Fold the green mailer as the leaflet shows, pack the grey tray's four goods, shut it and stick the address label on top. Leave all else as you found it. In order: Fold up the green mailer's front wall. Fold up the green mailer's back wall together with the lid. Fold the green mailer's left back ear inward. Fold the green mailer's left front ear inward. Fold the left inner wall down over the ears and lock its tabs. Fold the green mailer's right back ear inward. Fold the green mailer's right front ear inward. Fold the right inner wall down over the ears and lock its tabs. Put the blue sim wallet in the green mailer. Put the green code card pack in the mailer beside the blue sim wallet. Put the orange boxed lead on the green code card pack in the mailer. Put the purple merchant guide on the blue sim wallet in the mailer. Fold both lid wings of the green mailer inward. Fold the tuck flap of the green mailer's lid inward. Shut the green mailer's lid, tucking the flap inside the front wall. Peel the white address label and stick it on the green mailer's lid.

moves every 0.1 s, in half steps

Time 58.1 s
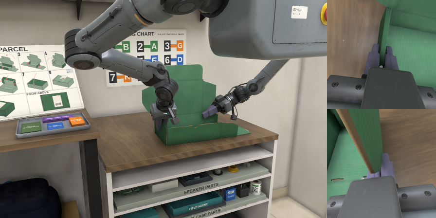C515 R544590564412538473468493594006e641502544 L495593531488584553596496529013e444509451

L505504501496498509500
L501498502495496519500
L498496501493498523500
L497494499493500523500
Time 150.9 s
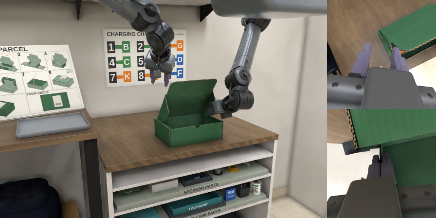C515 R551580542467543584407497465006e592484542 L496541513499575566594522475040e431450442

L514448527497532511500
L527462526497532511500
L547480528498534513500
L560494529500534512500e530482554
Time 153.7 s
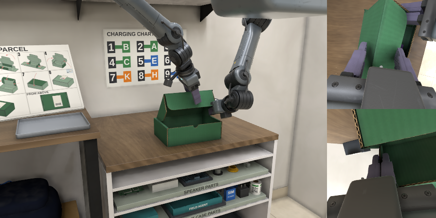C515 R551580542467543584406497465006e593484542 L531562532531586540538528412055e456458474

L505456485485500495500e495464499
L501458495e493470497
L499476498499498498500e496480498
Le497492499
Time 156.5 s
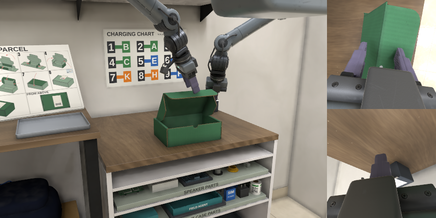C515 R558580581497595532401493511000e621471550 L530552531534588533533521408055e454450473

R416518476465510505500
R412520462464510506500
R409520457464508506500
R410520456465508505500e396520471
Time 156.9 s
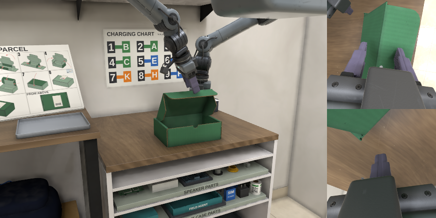C515 R538584574494600506402493520000e601477547 L530552531534588533533521408055e454450473

R413522452470508504500e394518463
R420524448476508503500
R439528446487504501500
R458526450
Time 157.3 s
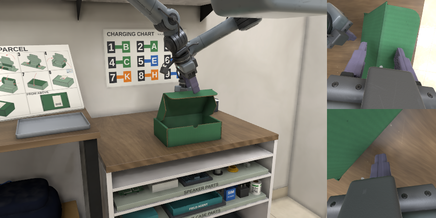C515 R521590562492599488404495526000e581482538 L530552531534588533533521408055e454450473

R480516470
hold
R501500502
hold
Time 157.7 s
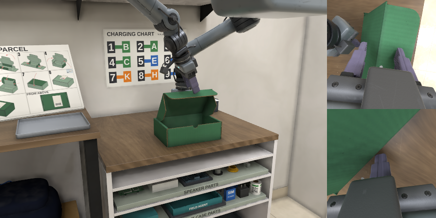C515 R518592559492599488404495526000e579484536 L530552531534588533533521408055e454449473

hold
L501498495
L502500487
L502516487
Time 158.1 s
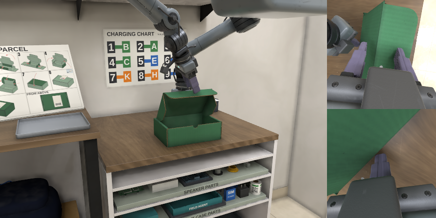C515 R518592559492599488404495526000e579484536 L530552530534588533533521408055e453449472

L502534492
L502536496
L501532497
L498528501
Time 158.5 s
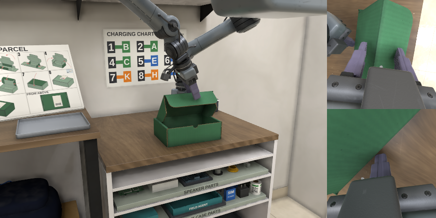C515 R518592559492599488404495526000e579484536 L530559529535588533533521408055e454454473

L499528503
L499530503500500500500
L499536503500500500497
L499536503e511518507
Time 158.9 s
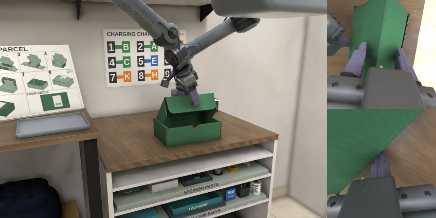C515 R518592559492599488404495526000e579484536 L530566529535588532533521408055e455459473

L498532501501500502507
L498528501503500501500
L499528498503500501500
L498518501
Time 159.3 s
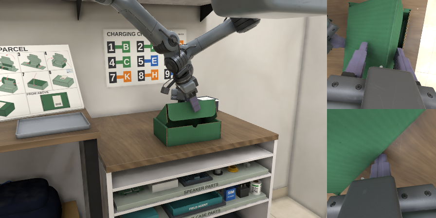C515 R518592559492599488404495526000e579484537 L530571529535587534533522408053e456463474

hold
L498504501500498500490
hold
hold
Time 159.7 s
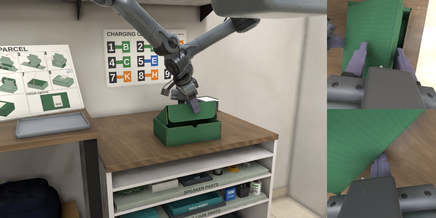C515 R518592559492599488404495526000e579484537 L530572529535587534533523408053e456464473

hold
L499502498498500501507
L501502497
hold
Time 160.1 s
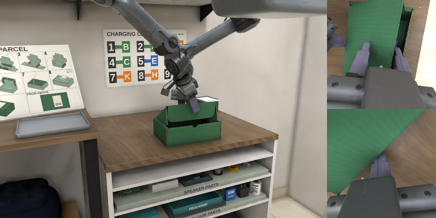C515 R518592559492599488404495526000e579484537 L530572529534587535533523409045e456464474

hold
hold
hold
L499508503512500504500e495520491
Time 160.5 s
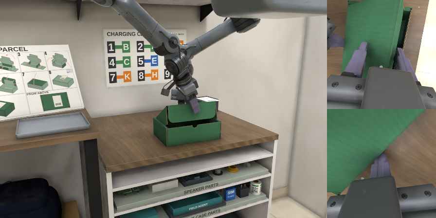C515 R518592559492599488404495526000e579484537 L530572529534588534533523408054e457464474

L501516502523500507500e484540477
L501520495520500506500e486544476
L502520492513500506500e491536482
L503520489509498504500e495532484
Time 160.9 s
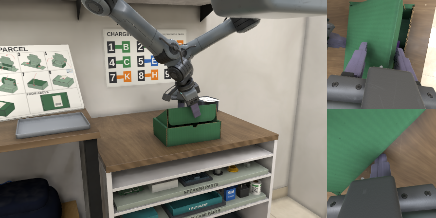C515 R518592559492599488404495526000e579484537 L531575528531584545532535412054e454472470

L502520487505498501500e495530484
L503518489500500500500
L500516493495500499503
L503514493485500495500
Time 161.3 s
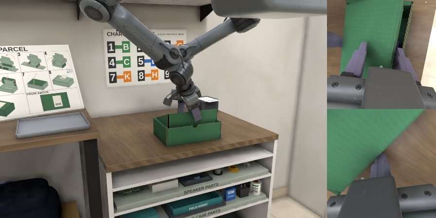C515 R518592559492599488404495526000e579484537 L531579526530583547532538413054e454476468

L502512492473500490511
L503512489469500488500
L503514486469500488513
L504518488470500490500
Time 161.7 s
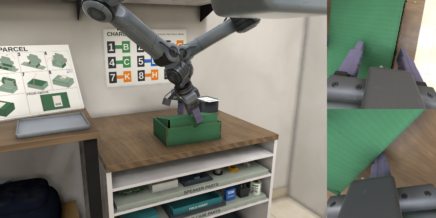C515 R518592559492599488404495526000e579484537 L532581524536588530534518408068e455476469

L504516491474500492500
L503516493482500494500
L501516495488500496500
L502516496
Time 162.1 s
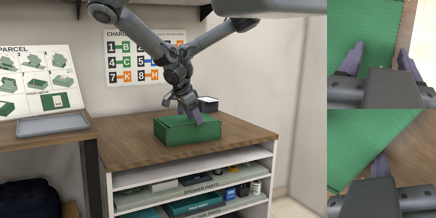C515 R518592559492599488404495526000e579484537 L532584524540590518535503406068e458477471

L501514497
L501512497
L501510497
hold
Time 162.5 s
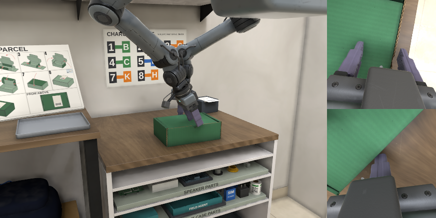C515 R518592559492599488404495526000e579484536 L532585524540590518535503406067e459478471

hold
R518474515506508510500e570494535 L495472503500502500487e491476505
R535446535514514520528e632484560 L488436512503502501500e480452502
R548434553519516524500 L474428539505500501500e479450501
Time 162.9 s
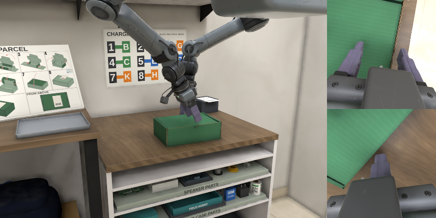C515 R522586562484599494406487531000e593482543 L531579525540590519534505406067e456473471

R547442551519518524500 L450446556507500503500e488462503
R553458552517518525500 L437458566507500503500e492468502
R559474560517518525500 L438462568507500503500e495470503
R565488566519518524500 L458472546e497478502
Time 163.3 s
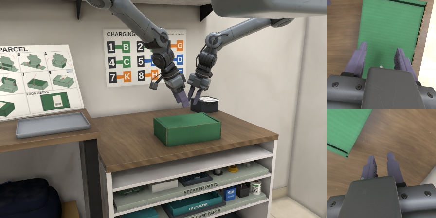C515 R534576574467594511415465540028e621479547 L519568538538590523534510406054e454465471

R565494568519516524500 L483490518e500492500
R566494567519516524500
R569494568520518525500
R569496568520518525500
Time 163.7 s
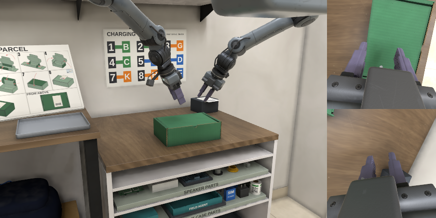C515 R549575589454583530429445543028e642479543 L516567541538590523534510406054e454464472

R567494569519518524500
R567492569519518524500
R567492569520518525500 L500500500
R568496566520518525500
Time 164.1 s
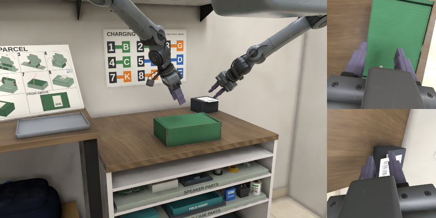C515 R564573604445568548447427543028e653481537 L516567541538590523534510406054e454464472

R562502563519518524500
R536526553519518524500
R512554539519516524500
R499548517512512516500
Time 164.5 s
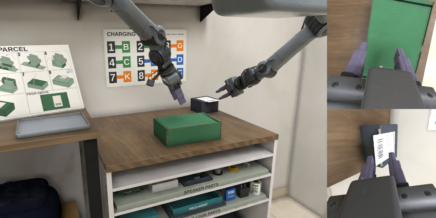C515 R573579616442550564466414537028e651491533 L517567541538590523534510406054e454464472

R498520504506506506500
L502500503502500499500
L501500502
hold
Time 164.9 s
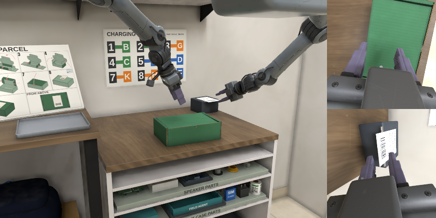C515 R573581617442547567469412535028e649494532 L517567541538589524534511406054e454464471

hold
hold
R499500498
hold
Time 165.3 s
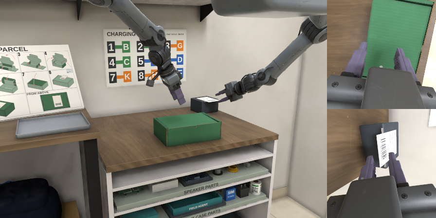C515 R573581617442547567469412536028e649494532 L516567541538589524534511406054e454464471

hold
hold
R490512518500498500500e473510509
R478524534e448522510
R471520534e446524507
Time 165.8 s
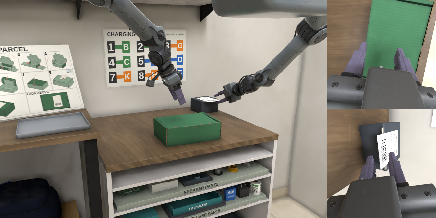C515 R571584621441547566469412535028e644496533 L517567541538589524534511406054e454464471

R478516522
R488512514
R492508510
hold
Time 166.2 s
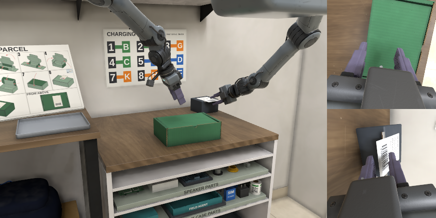C515 R567587624442547566469412535028e636500533 L516567541538589524534511406054e454464471

hold
R501500502500500500472
hold
hold
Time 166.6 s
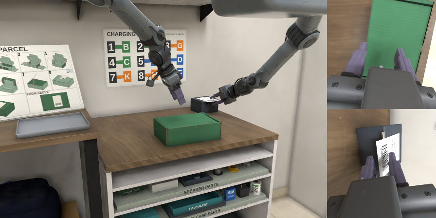C515 R567587625441547566469412535028e636500533 L516567541538589524534511406054e454464471

hold
hold
hold
hold
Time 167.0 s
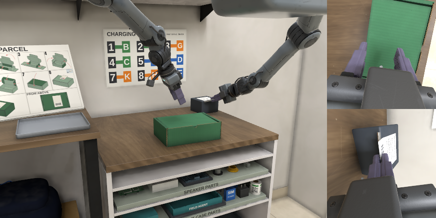C515 R567585625441545567471411535003e637499533 L517567541538589524534511406054e454464471

hold
hold
hold
R504506495 L499500498500500500460
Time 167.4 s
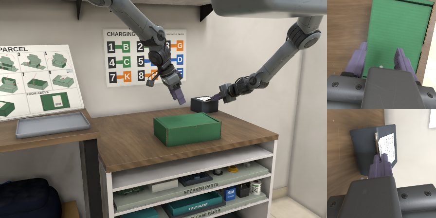C515 R567584625440544567473410534002e637500533 L516567541538589524534511407054e454464471

R502490496 L499500498500500500460
R501468497 L502500499500500500460
R497444507
R496422512 L501498502500500500460
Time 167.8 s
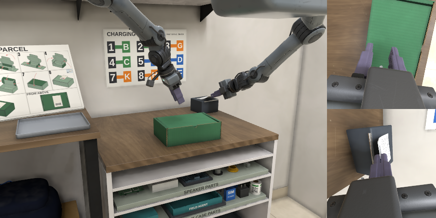C515 R567578625441547566469412535000e642494535 L517567541538589524534511407026e454464471

R493408504500500500500
R488418472501502502500
R482444439504502502500e548466494
R476474414504502502500
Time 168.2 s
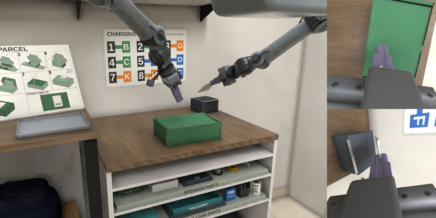C515 R564560619442545568470411534000e654484536 L517567541538589524534511406000e454464471

R475494405505504504500
R475504401505504504500
R477506400505504504500
R477502400505504504500
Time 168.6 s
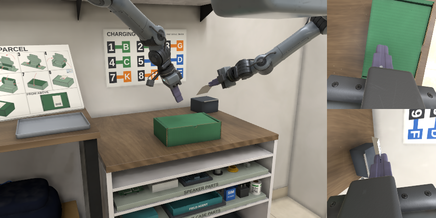C515 R559560598443542571473409532000e658486532 L517567541538589524534511406000e454464471

R477502400505504504500
R477504400505504504500e487534487
R475504401505504504500e480540486
R475504401505504504500e474550480
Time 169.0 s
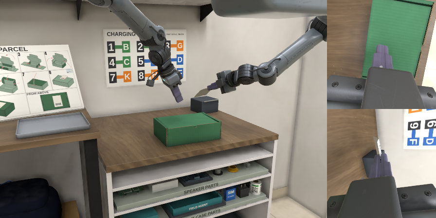C515 R553560575444538574477407530000e656493529 L517567541538589524534511406000e454464471

R477504400505504504500e468558475
R478502401508506505500e462562472
R476504402e458568462
R467506403505504504500e463580438
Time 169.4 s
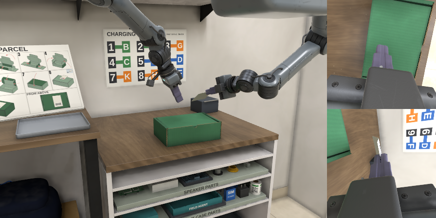C515 R548561553446534577480406527000e649506522 L517567541538589524534511406000e454464471

R460508407506506506500e463590412
R448514417508506505500e457588398
R433518428507506503500e447578392
R424522436505504504500e439568387
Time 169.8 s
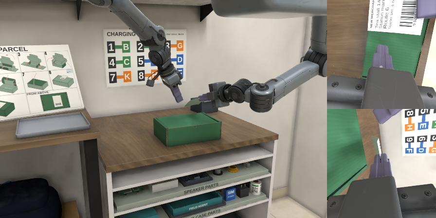C515 R536564535448528581484404524000e639525501 L517567541538589524534511406000e454464471

R427524444505504504500e440554393
R456516466e461528435
hold
hold
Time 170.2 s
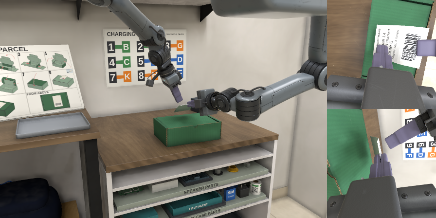C515 R526567527449526582487403522000e630532486 L516567540538589524534511406000e454464471

R501500502
R499504498 L499502498
R498524501e501506478 L508510505
R498546501e497508467 L516518511
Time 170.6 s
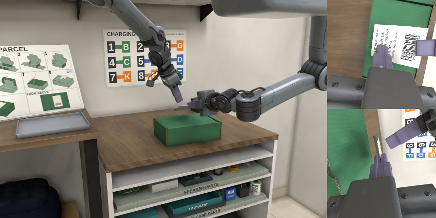C515 R526569528449526582486403522000e630533485 L517568541538589524534511407000e455465472

R500552493 L521522511
R504544491 L522522513
R505534492 L522524513
R505526492 L519524512
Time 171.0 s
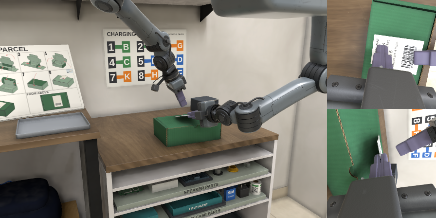C515 R526579526449526582487403522000e629534480 L522573544538589524534511406000e460469475

R501520495 L511536507
R500516496 L504548502
R501508497 L499544498e518522506
L499530498e512514504
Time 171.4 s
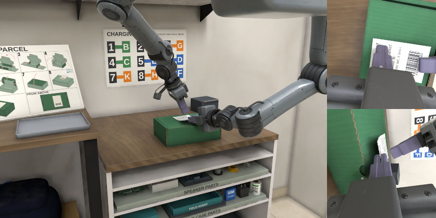C515 R527582525449526582487403522000e628534479 L523582545538589524534511406000e464475476

R500500500 L498520501
R500500500500500500514 L500516500
R500498500 L500510500
R500494500
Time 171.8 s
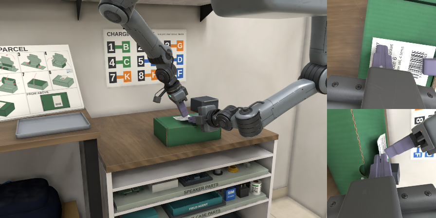C515 R527582525449526582487403522000e628534479 L523584545538589524534511406000e465476476

R499494498
R501494497
R506494487
R511496475
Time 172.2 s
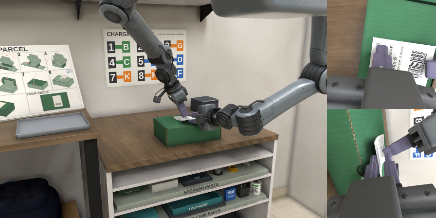C515 R527581525449526582487403522014e629534479 L523584545538589524534511406000e465477476

R513496467
R519494465499500498500 L502504499498500501528
R546486475491494493500 L502490496495500499500
R574478495483488487500e594468544 L506474487491500496500
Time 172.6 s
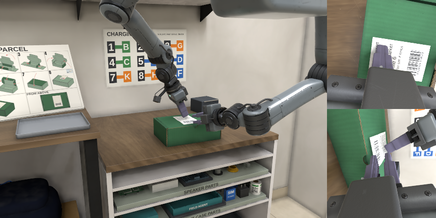C515 R530580517449528581485404523014e635533477 L523584544538590523534510406000e466476477

R586474518481486484500e606452564 L519472458488500496500
R580474531481486484500e601442567 L528486430487500494500
R578476532479486485500e598430569 L520512437488500496500
R578476532479488485500e592416571 L513528467491500496500
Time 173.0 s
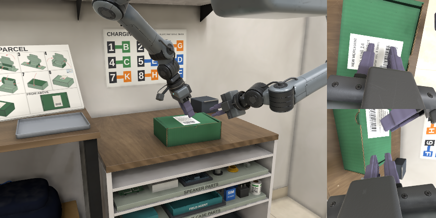C515 R551574522445548568469412537014e658520491 L527581532541590514534499406028e461474474

R581476538481488484500 L507526489
R574478535482488485500 L501520497
R545488520488492491500
R514496508 L499510498501500502500
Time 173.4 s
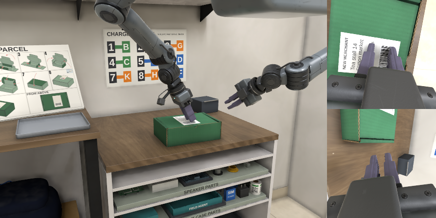C515 R566569529446561557458421544014e674501504 L528585531542590512534497406028e462477474

L499510498513500506500
L500512496524500509500
L500510496519500508500
hold
